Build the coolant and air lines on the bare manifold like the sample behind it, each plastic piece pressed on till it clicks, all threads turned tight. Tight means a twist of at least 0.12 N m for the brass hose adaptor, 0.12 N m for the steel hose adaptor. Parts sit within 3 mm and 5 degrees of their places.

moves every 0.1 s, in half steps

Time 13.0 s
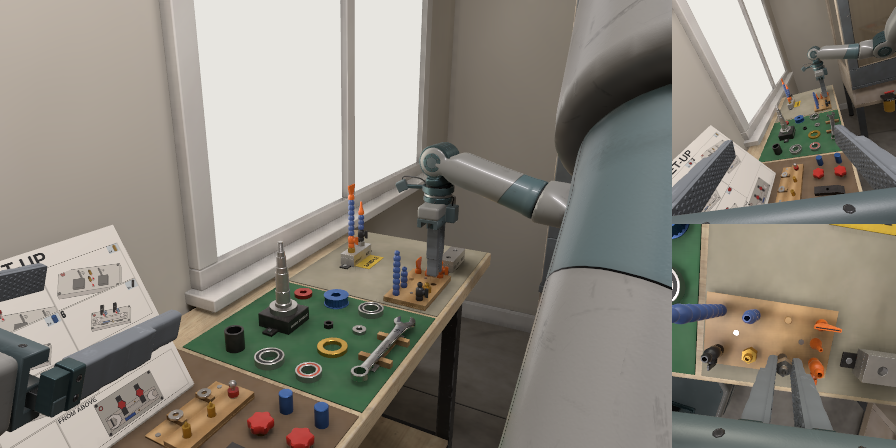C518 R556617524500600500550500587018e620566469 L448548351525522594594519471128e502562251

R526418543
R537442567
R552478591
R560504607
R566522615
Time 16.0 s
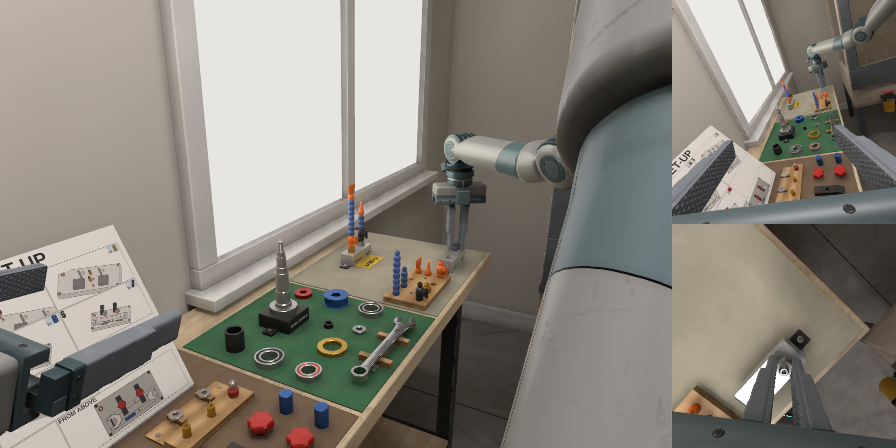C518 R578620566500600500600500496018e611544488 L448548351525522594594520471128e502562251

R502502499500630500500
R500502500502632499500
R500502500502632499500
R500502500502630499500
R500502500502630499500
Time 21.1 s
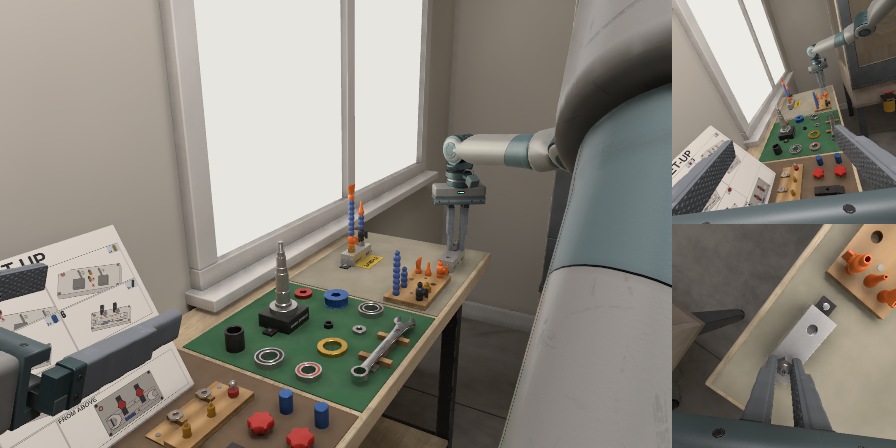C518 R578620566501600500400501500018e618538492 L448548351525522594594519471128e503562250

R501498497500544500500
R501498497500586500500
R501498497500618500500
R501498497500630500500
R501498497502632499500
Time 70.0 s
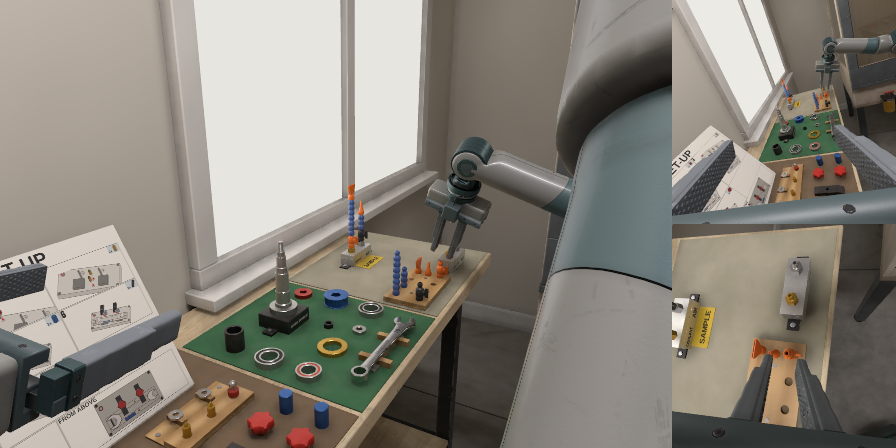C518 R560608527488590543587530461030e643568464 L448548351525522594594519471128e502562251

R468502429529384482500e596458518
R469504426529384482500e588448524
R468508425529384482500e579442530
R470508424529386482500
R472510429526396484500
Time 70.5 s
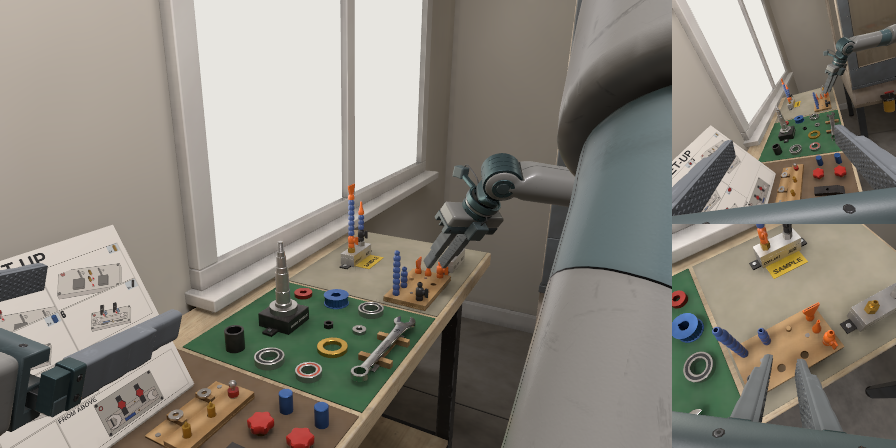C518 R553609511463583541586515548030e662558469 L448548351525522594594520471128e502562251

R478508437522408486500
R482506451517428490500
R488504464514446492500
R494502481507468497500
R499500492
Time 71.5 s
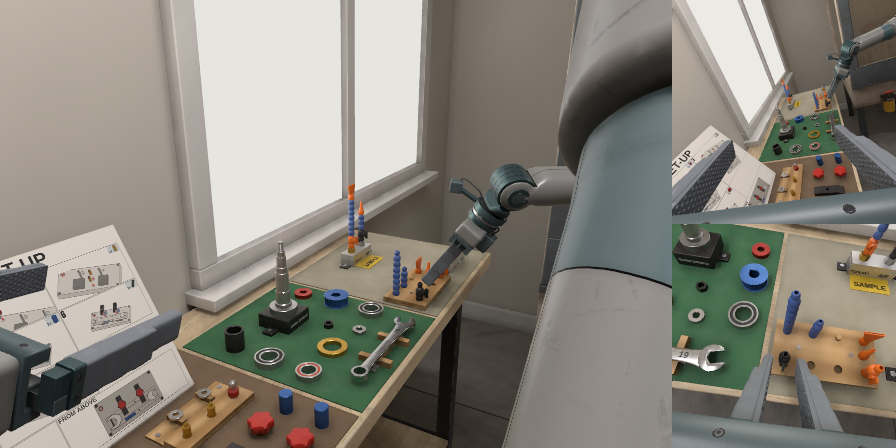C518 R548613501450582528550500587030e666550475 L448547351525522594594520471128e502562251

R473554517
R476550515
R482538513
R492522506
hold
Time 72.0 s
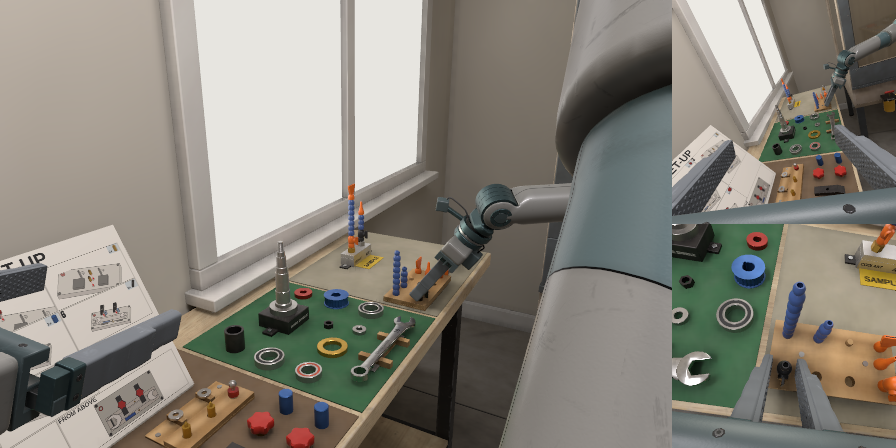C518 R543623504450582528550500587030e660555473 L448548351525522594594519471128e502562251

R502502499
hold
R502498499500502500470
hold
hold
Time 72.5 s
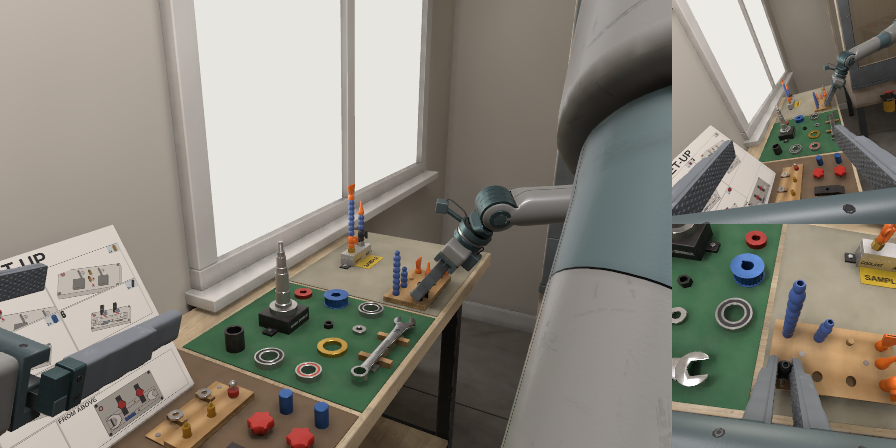C518 R543623504451582529550500586016e659556472 L448548351525522594594519471128e502562251

hold
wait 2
R502480499
R503460503
R512444521
R524438542
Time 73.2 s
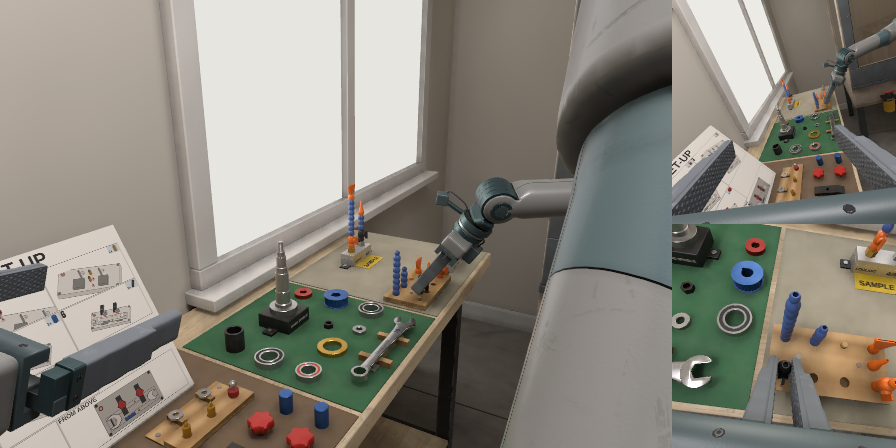C518 R543618505451582529551500586016e660554474 L448548351525522594594519471128e502562251

R540442568
R551448587
R558460599
R559468605
R560476609
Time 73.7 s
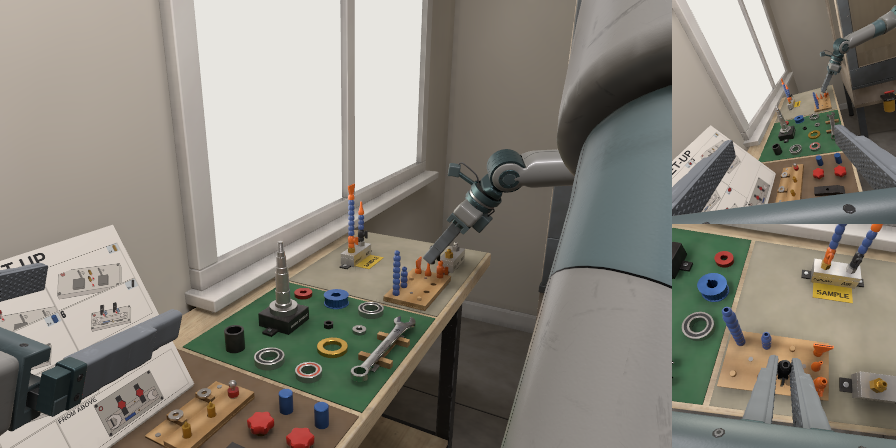C518 R553608523451582528550500586016e668540481 L448548351525522594594520471128e502562251

R560486609
R562494608
R562500608
R562506608
R561508606
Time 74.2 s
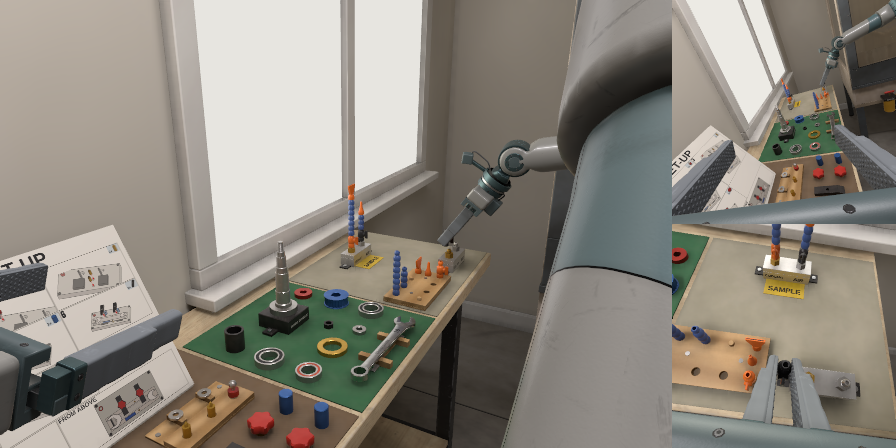C518 R566607547450582528550501587016e670531485 L448548351525522594594520471128e502562251

R555512596
R549514583
R538512564
R528508547
R516504526
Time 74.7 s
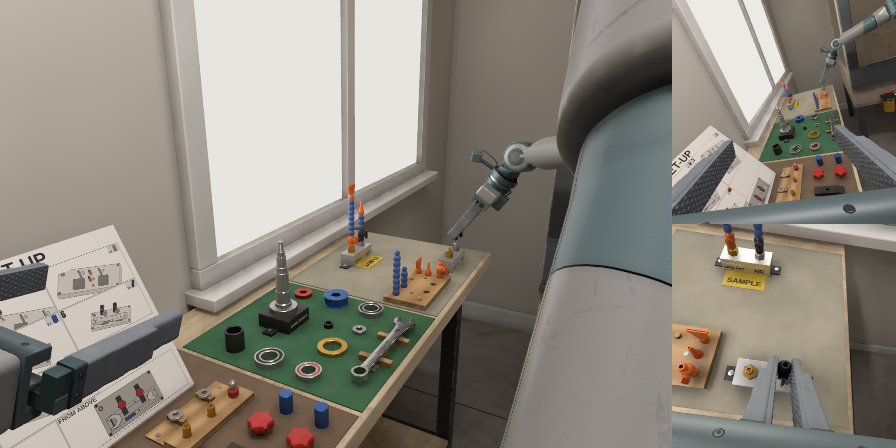C518 R576610565450582528550501586016e666531487 L448547351525522594594520471128e502562251

hold
hold
hold
hold
hold
R501508497
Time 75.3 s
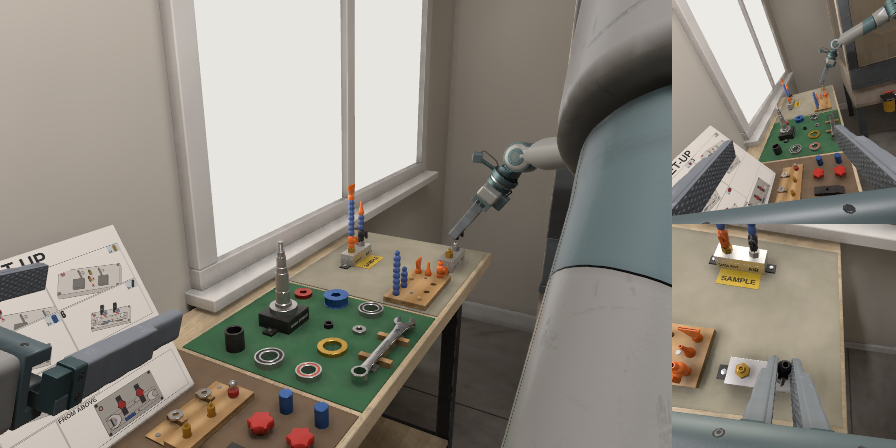C518 R576611567451582529550500586016e666532487 L448547351525522594594520471128e502562251

R503520497
R503528497
R503526497
R505526496499500498500
R506534495498500495500
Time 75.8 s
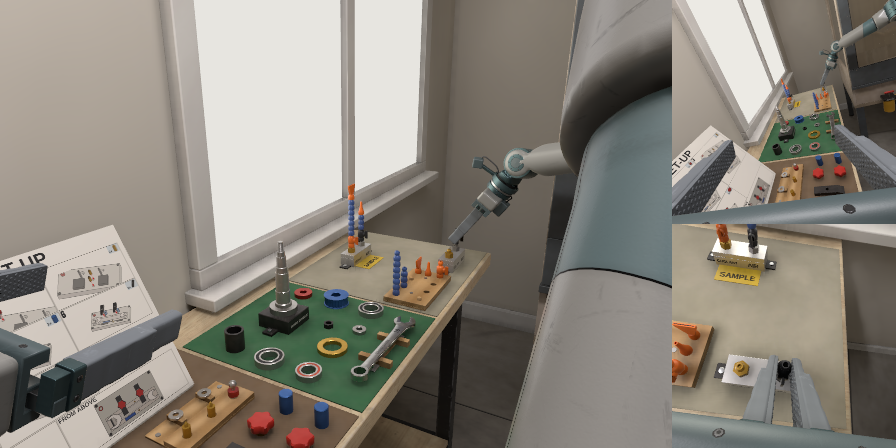C518 R577614566450582529551500586016e665534487 L449547351525522594594520471128e502562251

R506542495e481510502
R506546495497500493500
R506546495
hold
hold
R505528496496500495500
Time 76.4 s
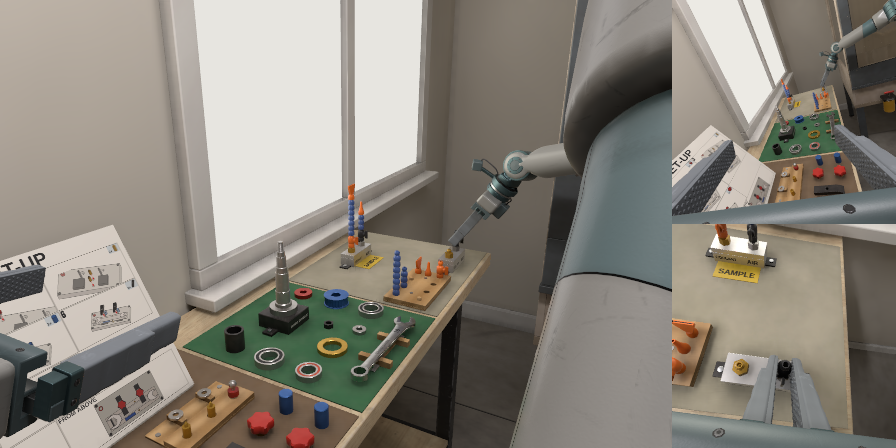C518 R577615566451582530551499586016e663534487 L448548350525521594594520471128e502562251

R503516497497500497500
R503506497497500499500
R502500499498500501500
R502498499
R502498499500500500514
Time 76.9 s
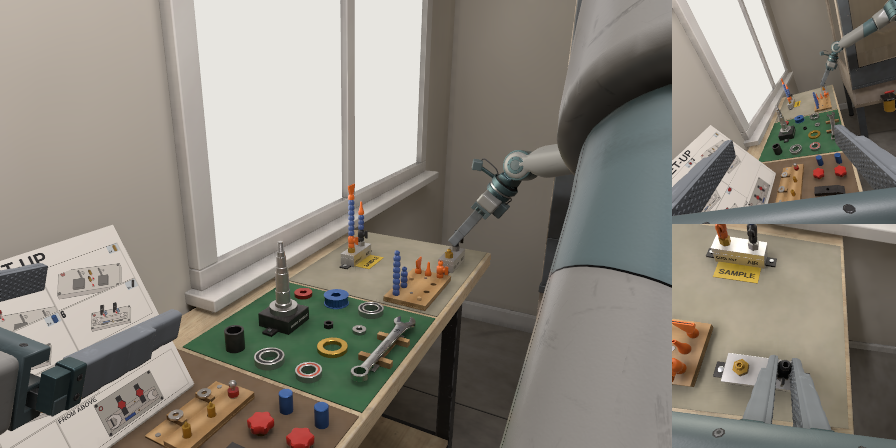C518 R577615566450582529551500586016e664534487 L448548351525522594594519471128e502562251

hold
hold
R501496497
hold
hold
hold
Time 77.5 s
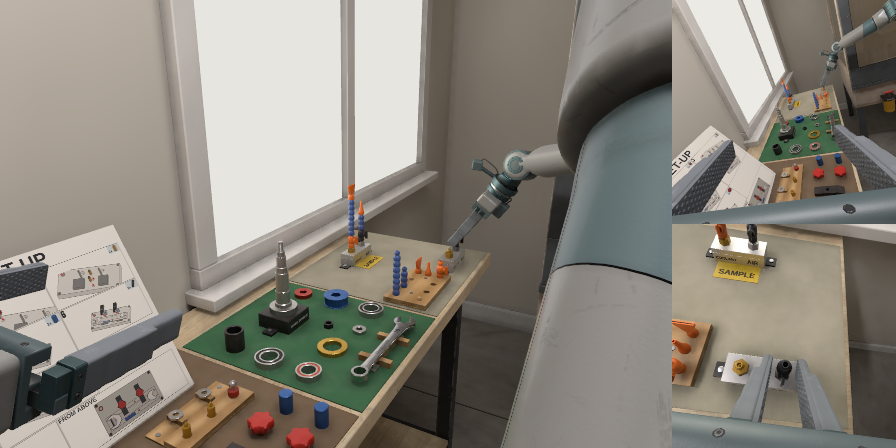C518 R577615566451582529551500586030e665533487 L448547351525522594594520471128e502562251

R510482493
R518464487
R526444484
R520438482
R505444473
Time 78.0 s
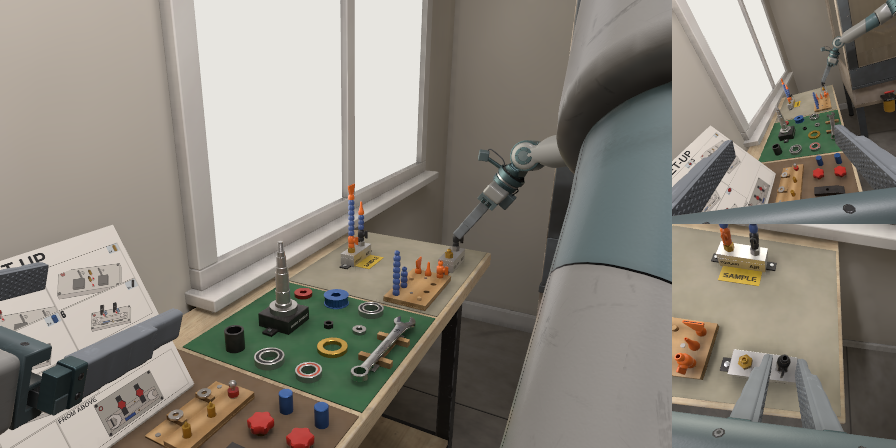C518 R580608564451582529551500586030e671528487 L449547351525522594594520471128e502562251

R485460463
R462480440
R442494425
R428506410501498502500
R421512404
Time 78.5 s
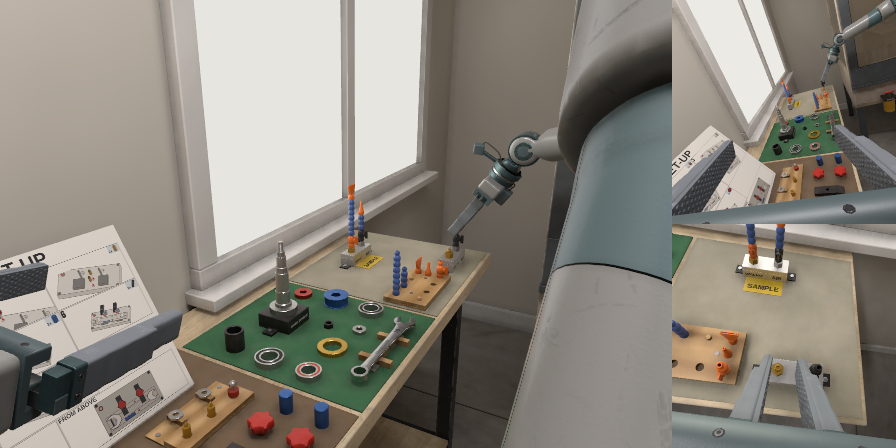C518 R572603552451582529551500586030e673526486 L448547351525522594594519471128e502562251

R420516400
R420518400
R418520401
R419520403501500502500
R426518410
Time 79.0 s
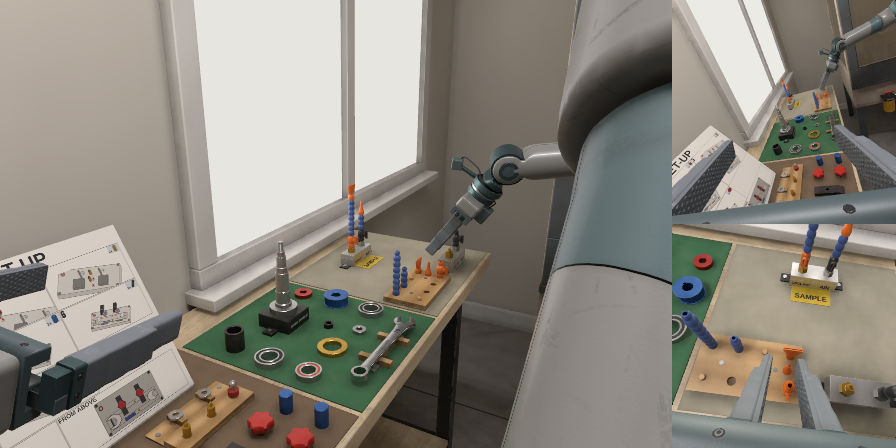C518 R554608530450581530550500586030e667538483 L448547351525522594594519471128e502562251

R436516422
R449512437
R464510455
R481504473
R492502488
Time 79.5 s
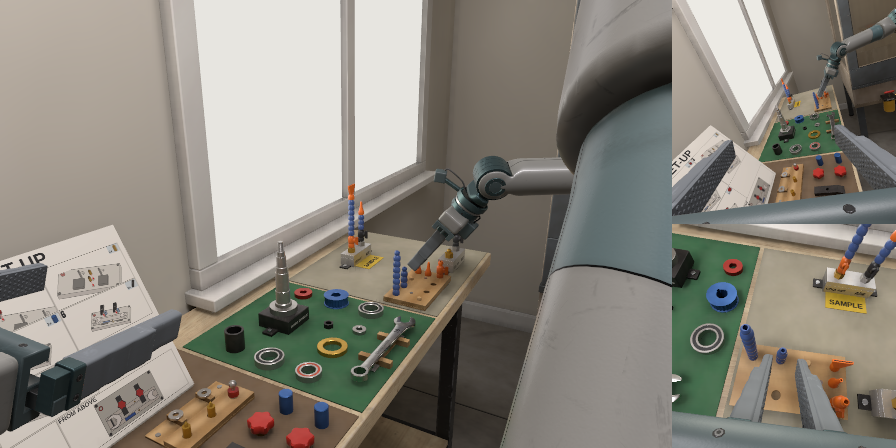C518 R543611517450581530550499586030e660547480 L448548351525522594594519471128e502562251

hold
hold
hold
R494512505
R484530509
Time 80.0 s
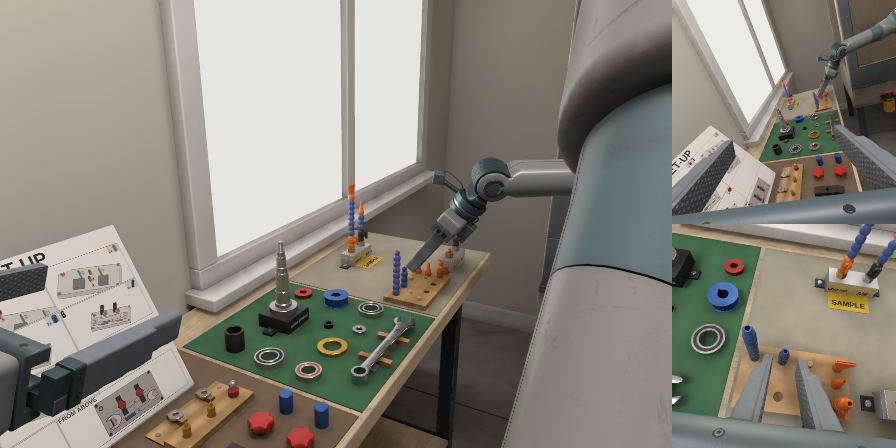C518 R542612517450581530550500586030e659548479 L448548351525522594594520471128e502562251

R476548515
R473554517
R476550515
R481538511
R490522507
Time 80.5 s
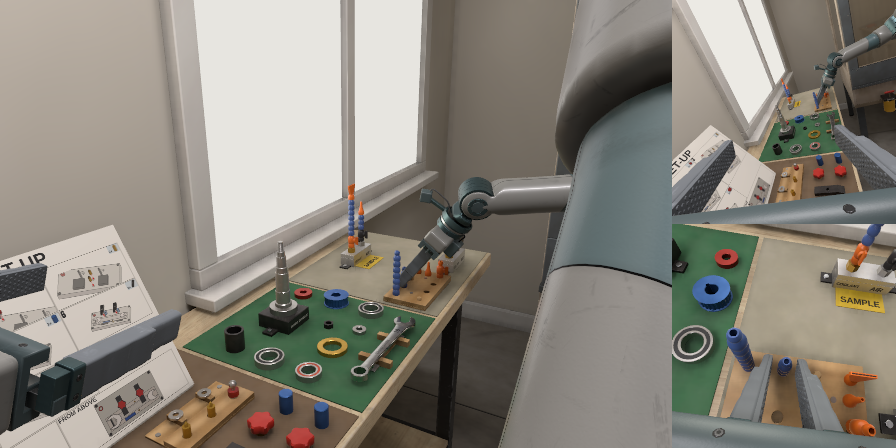C518 R537623521450581529550500586030e652553478 L448548351525522594594519471128e502562251

R497508503501500502500
hold
hold
hold
R502498499500500500470
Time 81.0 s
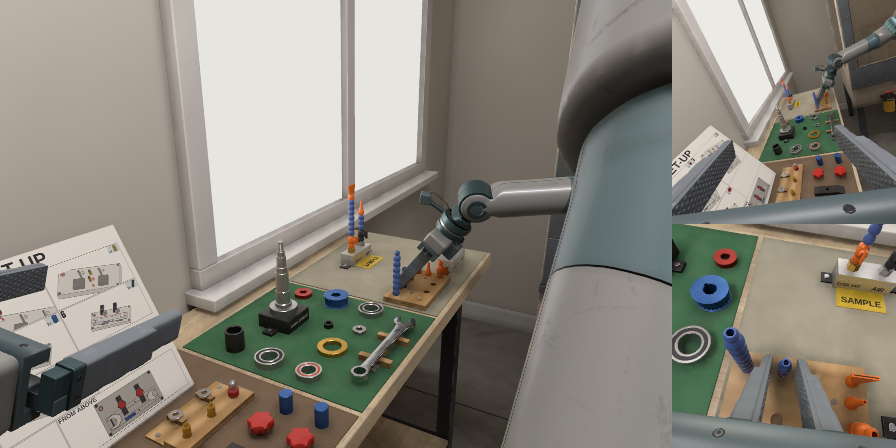C518 R536623521449581530550500587029e651554477 L448548351525522594594519471128e502562251

hold
hold
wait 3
R502480499
R505458502
R517438519
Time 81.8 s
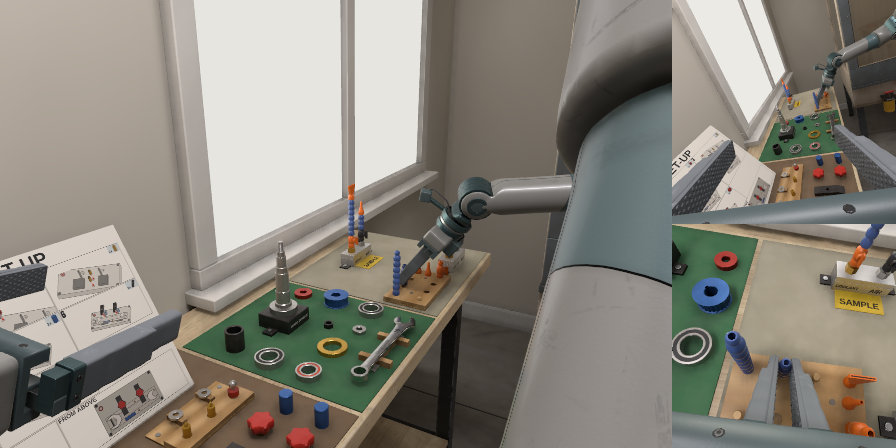C518 R536621521449581530550500586015e652553478 L448548351525522594594519471128e502562251

R534428535
R554430557
R568436572
R577448583
R582456588
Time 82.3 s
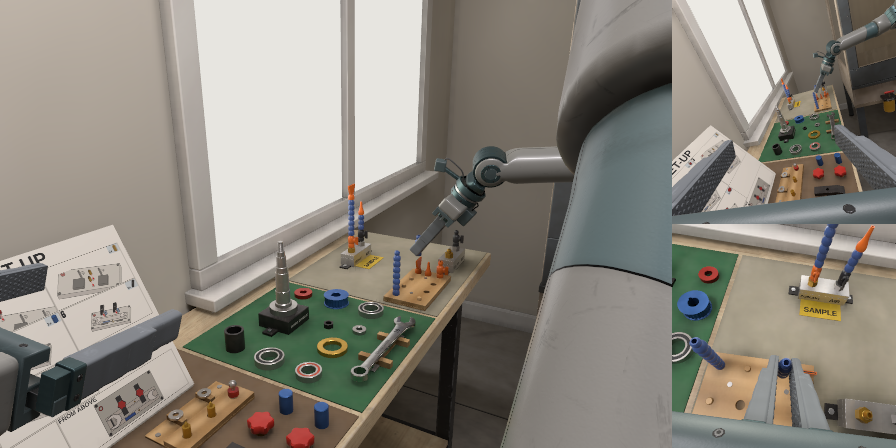C518 R547607533449581530550500587015e661541484 L448548351525522594594520471128e502562251

R583466590
R583474592
R584482593
R583488592
R577494583
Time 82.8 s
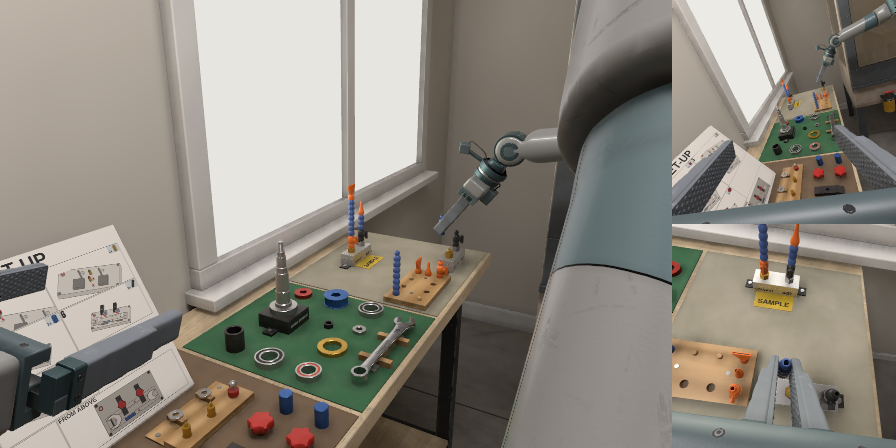C518 R565602554449581529550500587015e668529487 L448548351525522594594519471128e502562251

R569498574
R554500557
R541500541
R523500522
hold
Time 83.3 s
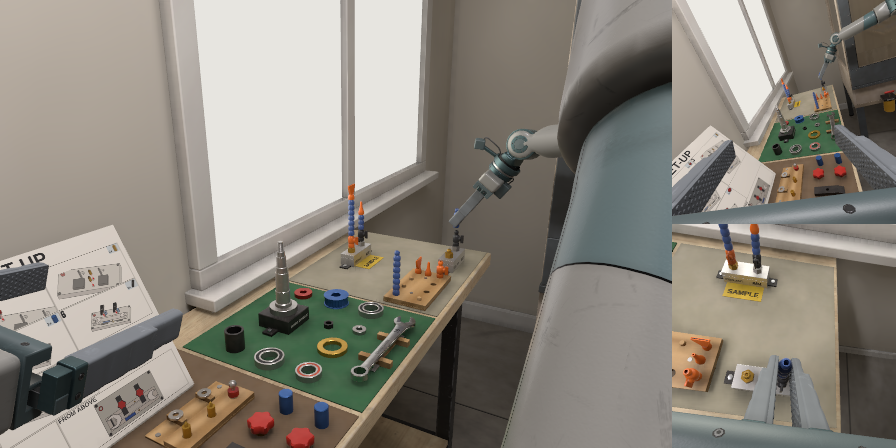C518 R576602566449581529550500587015e669527488 L448547351525522594594520471128e502562251

hold
R501498497
hold
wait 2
R501508497
R503520497
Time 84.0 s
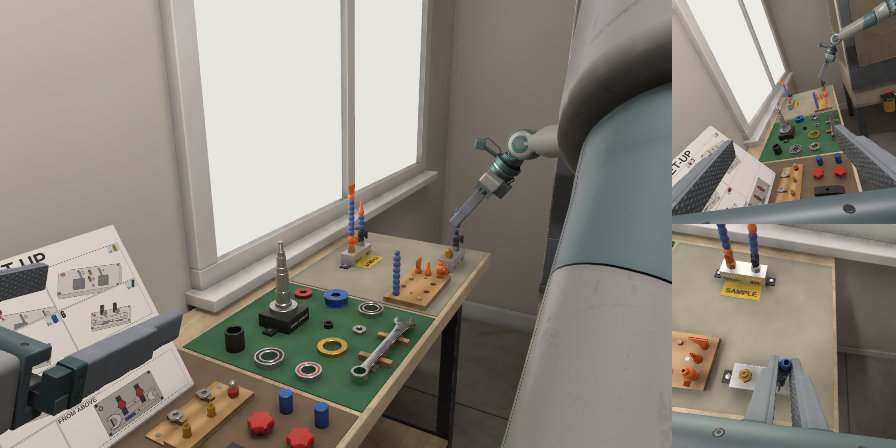C518 R576602567449581530550500587015e669527488 L448547351525522594594520471128e502562251

R503528497e493510499
R503528497
R503524497499500498500
R503524497
R505534496498500495500
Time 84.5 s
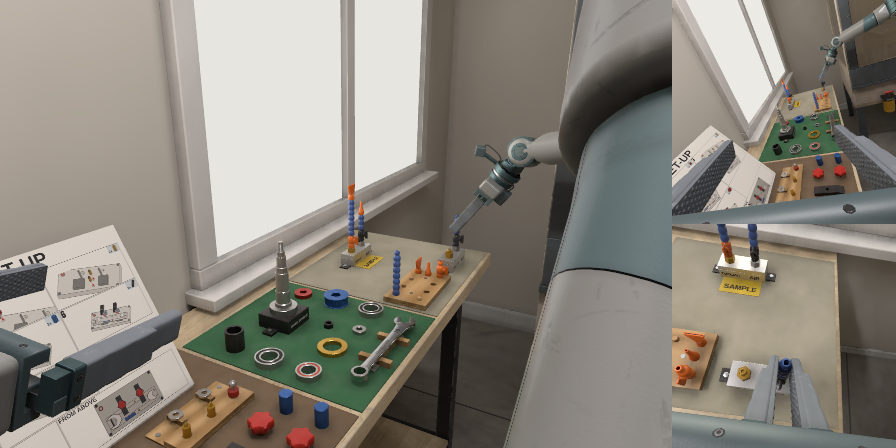C518 R576606567449580530550500586015e668529488 L448547351525522594594520471128e502562251

R506542495
hold
hold
hold
hold
R505528496
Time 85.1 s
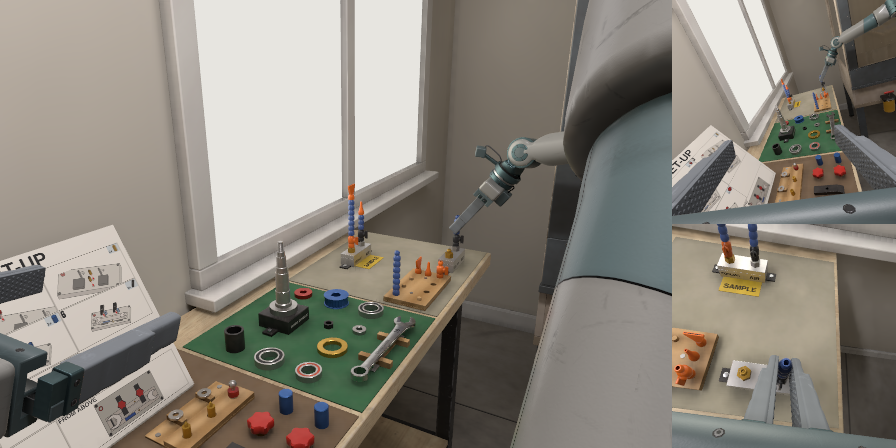C518 R577607566448580530550500586015e667530487 L448548350525521594594520471128e502562251

R503516497498500496500
R502506499499500498500
R502500499500500500500
R502498499
R502498499500500500515
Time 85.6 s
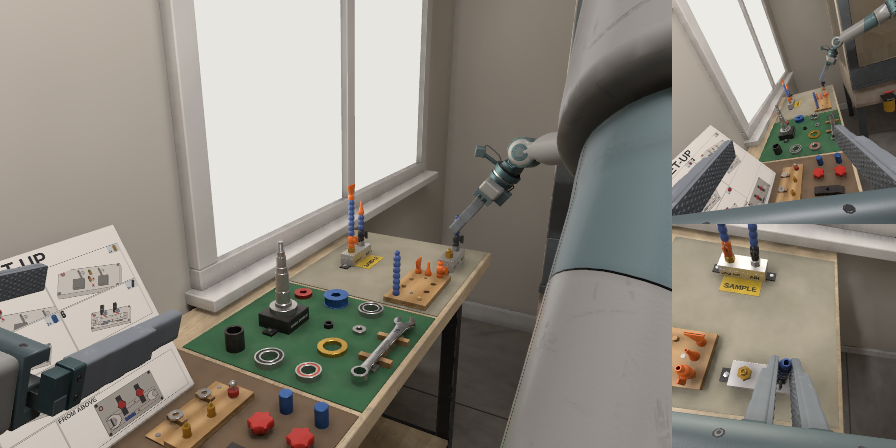C518 R576607566449580530550500586015e668529487 L448548351525522594594519471128e502562251

hold
hold
R501496497
hold
hold
hold
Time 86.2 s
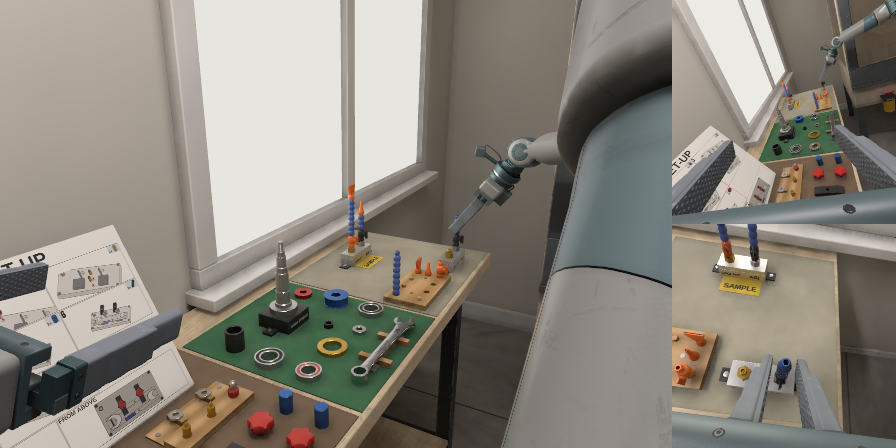C518 R577606566449581530550500586030e668529487 L448547351525522594594520471128e502562251

R511482491
R524468485
R541458475
R550464464
R539478451
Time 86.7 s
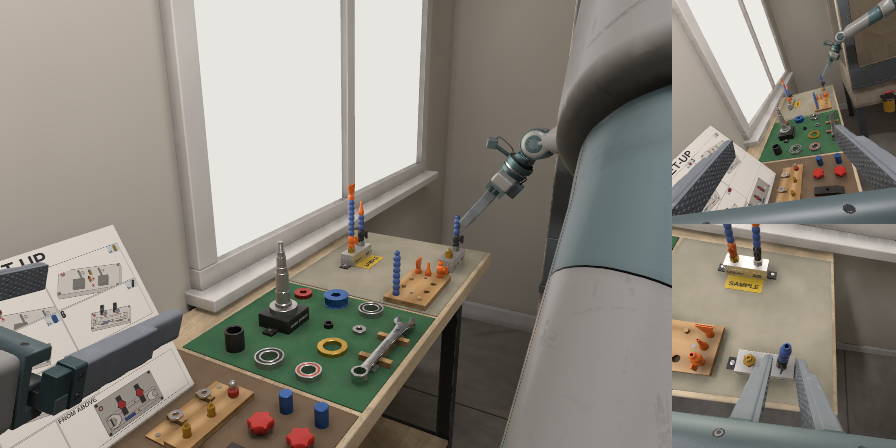C518 R583600562449580530551500586030e676522486 L449547351525522594594520471128e502562251

R517494442
R486512430
R461526419
R441534408499498498500
R432538404
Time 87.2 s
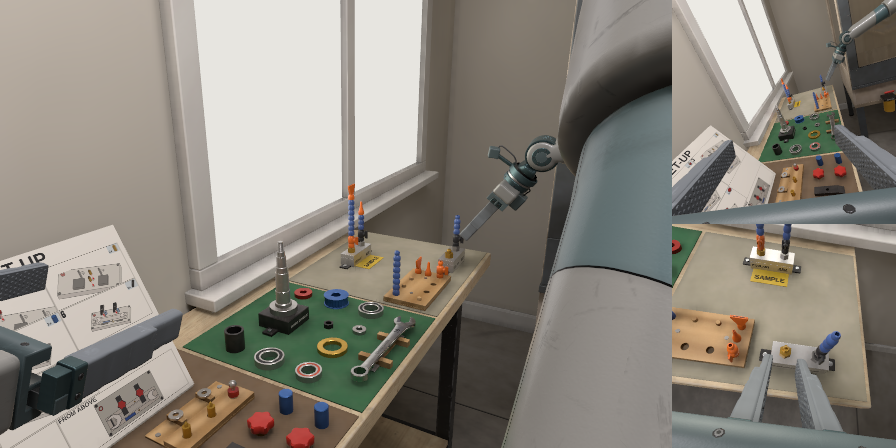C518 R578605546449581530550499587030e681521484 L448547351525522594594519471128e502562251

R434534409
R441530419498500501500
R456522437
R468514453
R481508473
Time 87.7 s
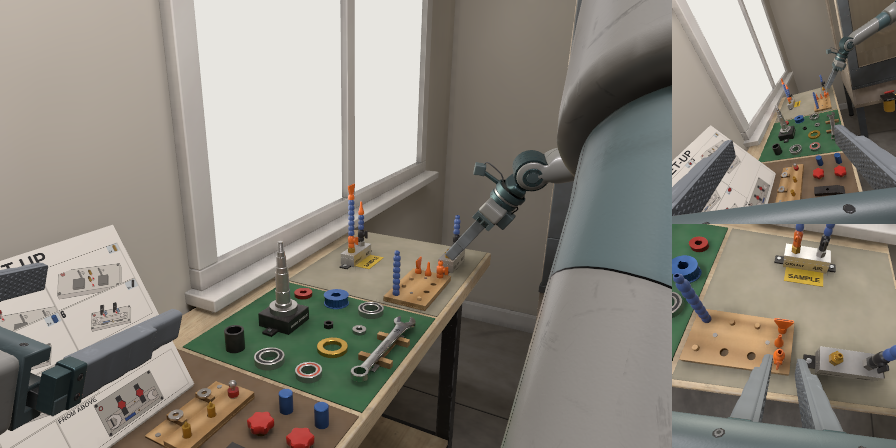C518 R567610531449581529550500587030e677531481 L448547351525522594594520471128e502562251

hold
hold
hold
R495514502
R486530508
R475548513
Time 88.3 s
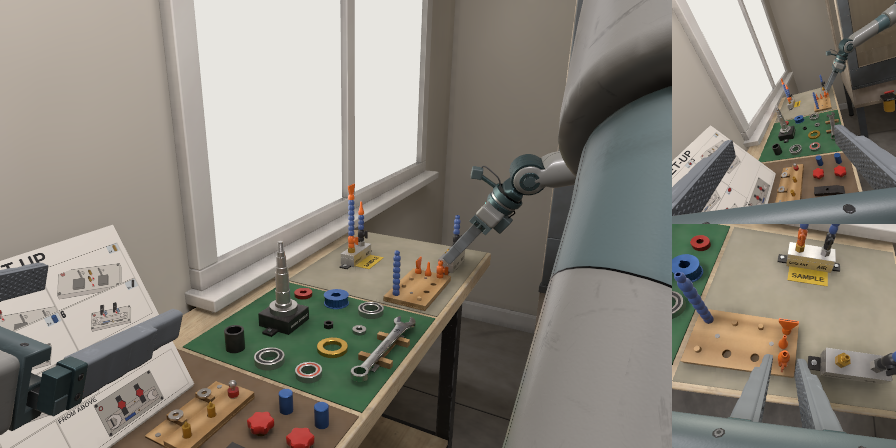C518 R565613531449581529550500587030e675534481 L448547351525522594594520471128e502562251

R472554515
R474550514
R481538511
R489522505
hold
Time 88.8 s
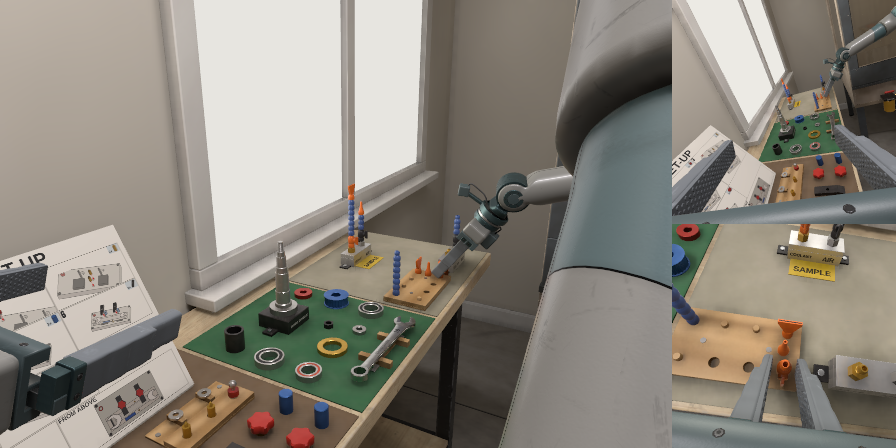C518 R560623534449581529550500587030e668542480 L448548351525522594594519471128e502562251

hold
hold
R502498499501500497470
hold
R502498499500500500500
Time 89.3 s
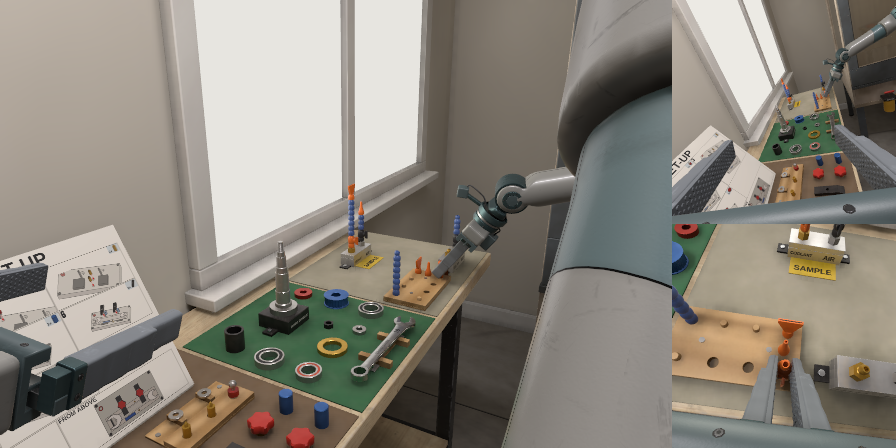C518 R560623534450582529550499587016e667542480 L448548351525522594594520471128e502562251

hold
R502498499
hold
hold
R502480499
R503464501
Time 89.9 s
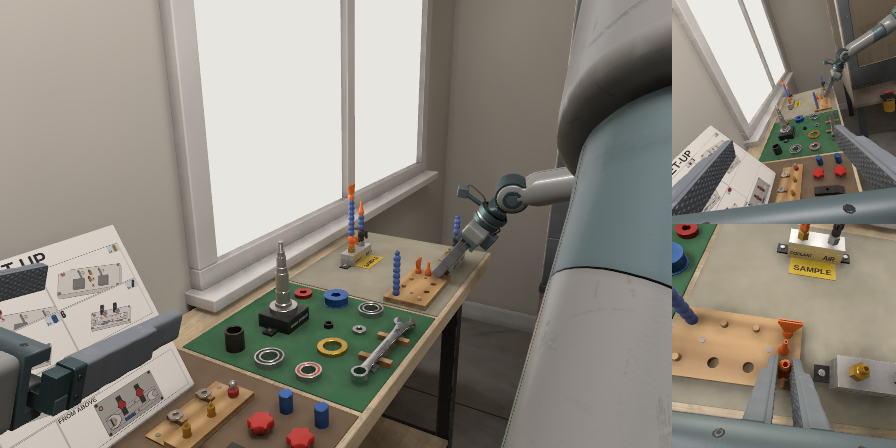C518 R560623534450581529550500587016e668542480 L448548351525522594594519471128e502562251

R508448514
R516444530
R527444554
R535454572
R539470577
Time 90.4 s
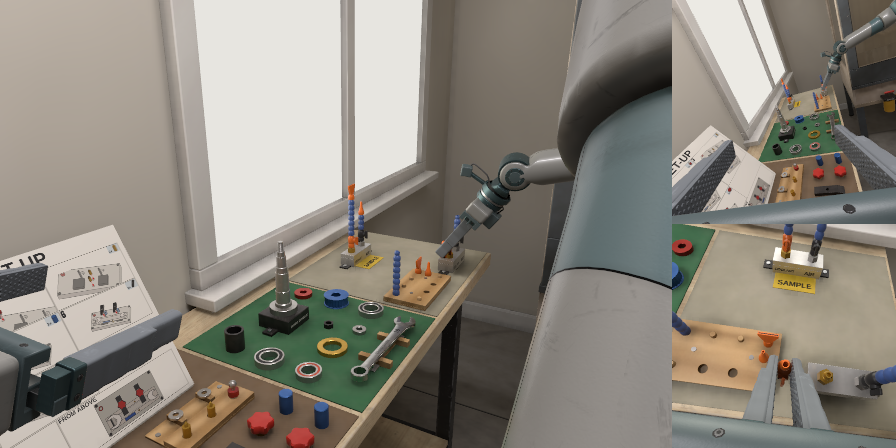C518 R564612542450581529550500587016e670534484 L448548351525522594594520471128e502562251

R535484572
R528496557
R521500541
R513500523
hold
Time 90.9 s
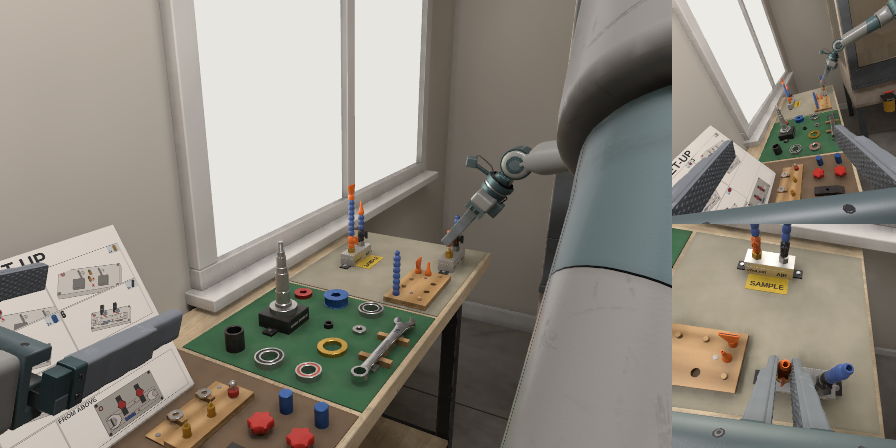C518 R569611554449581529550500587016e669532486 L448547351525522594594520471128e502562251

hold
hold
R503510497
R503522497
R503530497
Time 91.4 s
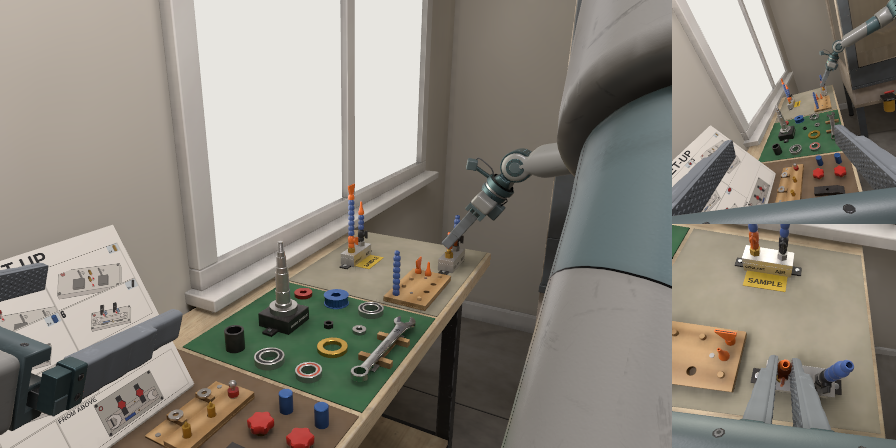C518 R570613554450581529550500587016e668532486 L448548351525522594594520471128e502562251

R504528498499500498500
R505526496
R505532498498500495500
R507540497
R507542497
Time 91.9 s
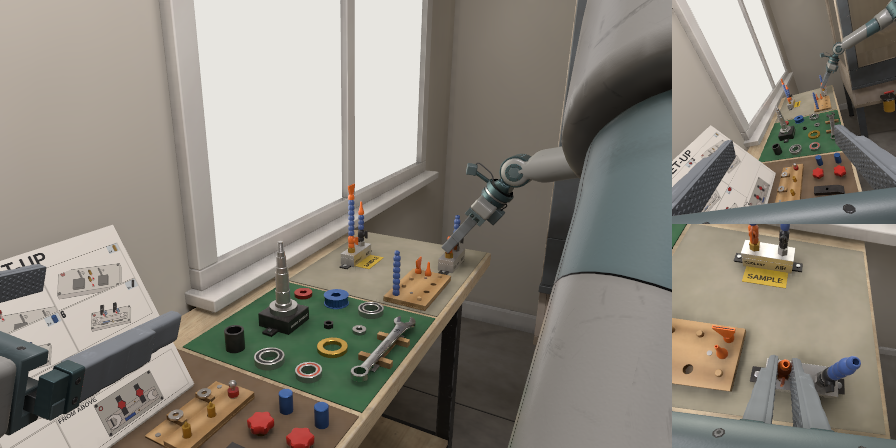C518 R570615554450581529550500587016e667534485 L448548350525522594594520471128e502562251

R506542495
R507542497497500493500
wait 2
R506542495495500494500
R507540497
R505530498496500495500
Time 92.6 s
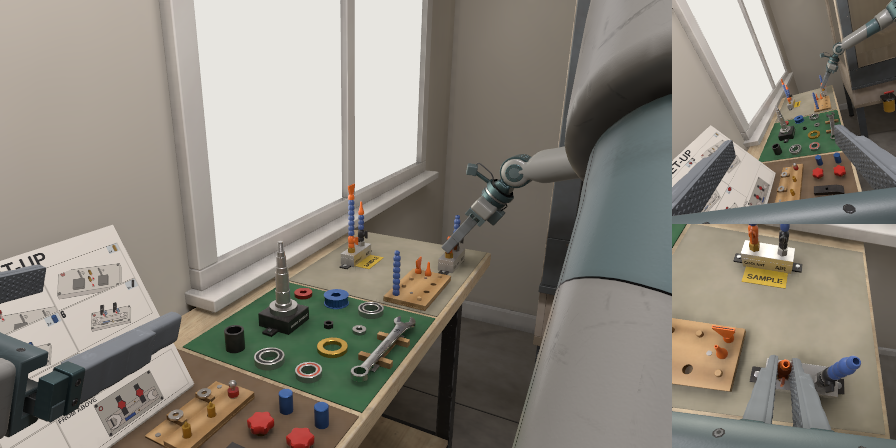C518 R570615554450581530550499587016e667535485 L448548350525521594594520471128e502562251

R505518498497500497500
R504508498499500498500
R502500499
R502498499500500500500
R502498499500500500514
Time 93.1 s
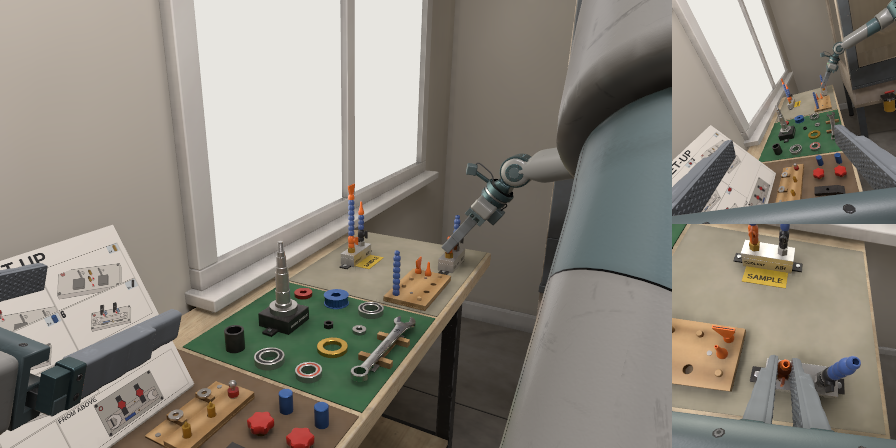C518 R570615554450581529550500587019e668534485 L448548351525522594594519471128e502562251

hold
hold
hold
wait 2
R510484493
R518468487
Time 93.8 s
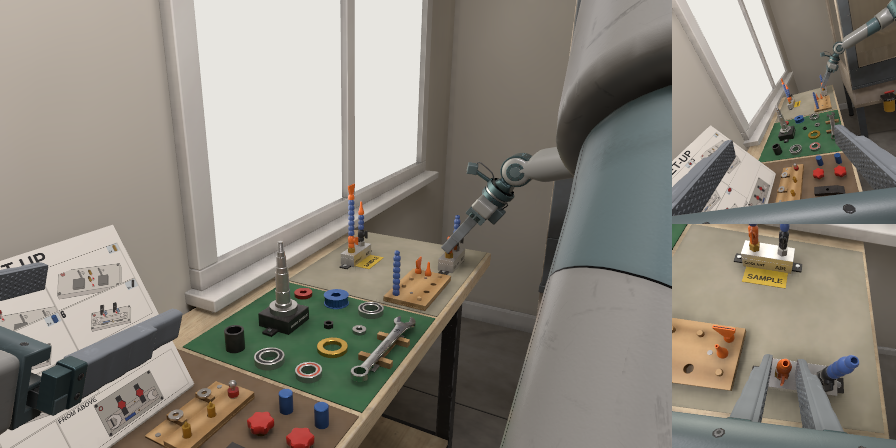C518 R570614554450581529550500587030e668534485 L448547351525522594594519471128e502562251

R527450477
R526444466
R511454457
R492472453e519480498
R467496447e497504499
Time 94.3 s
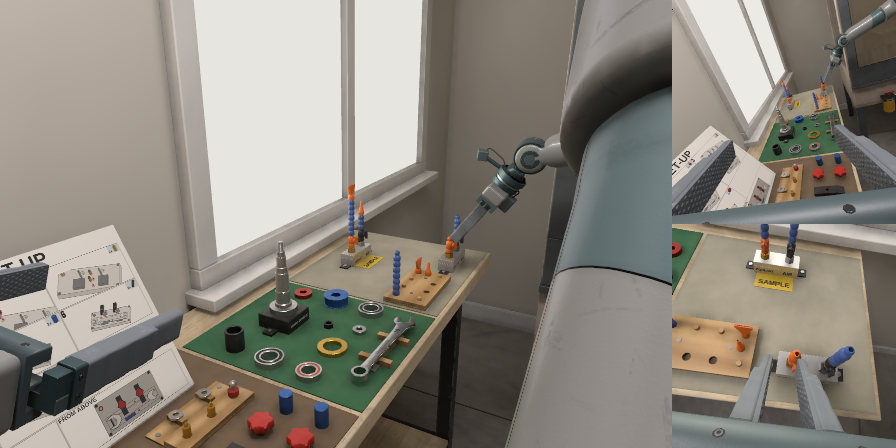C518 R573605546450581530550499586030e677526485 L449547351525522594594520471128e502562251

R448514444501500502500
R440526441
R441528443
R455524454
R467518467
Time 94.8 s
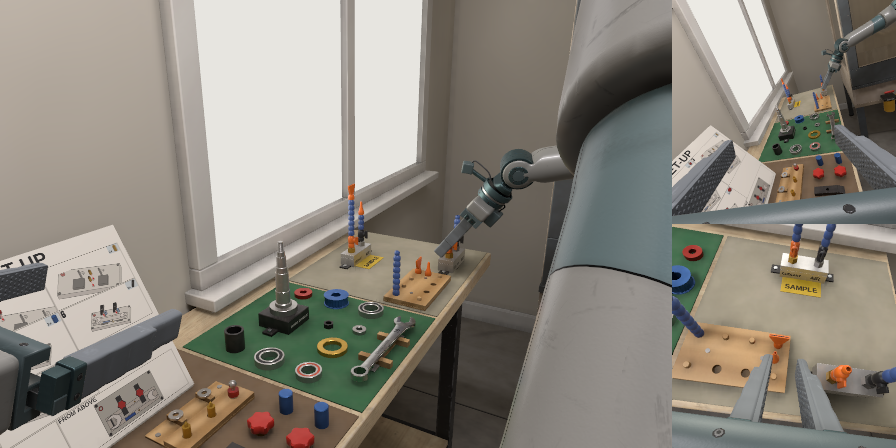C518 R561610535449581530550499586030e672534483 L448547351525522594594519471128e502562251

R482510480
R493504490
hold
hold
hold
R493514503501500502500
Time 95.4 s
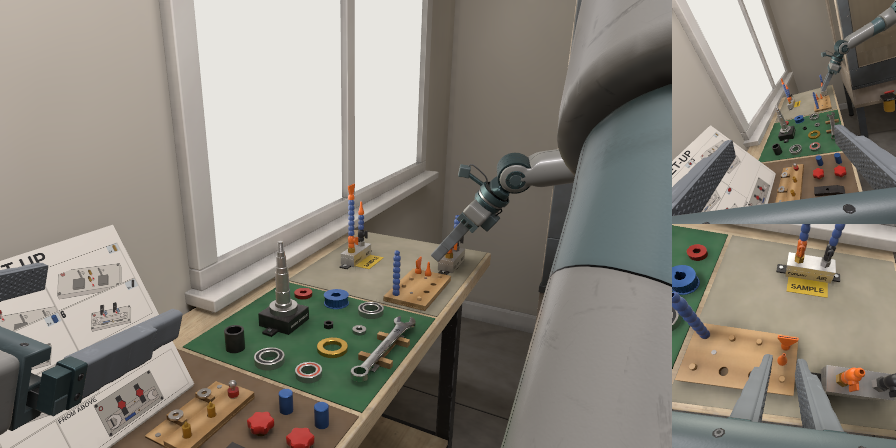C518 R559612533449581530550499586030e670536482 L448547351525522594594520471128e502562251

R484530509
R475548513
R471552518
R474550514
R478538510
